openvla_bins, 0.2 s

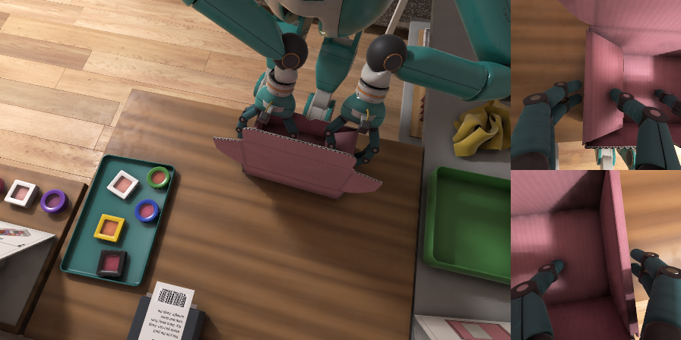R 24 -75 897, -19 67 72, -93 -37 10, 97, tips 0 -57 146, 12 58 147, -12 58 147. L 204 -38 836, -16 75 64, -95 -30 11, 41, tips 0 29 146, 12 -28 147, -12 -28 146. Base. Camera 817, -1 -39 -92

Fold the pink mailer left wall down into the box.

128 128 128 128 128 128 201 128 127 128 128 128 128 128 128 128 128 128 128 128 128 128 81 128 128 128 128 128 128 128 128 128 128 128 128
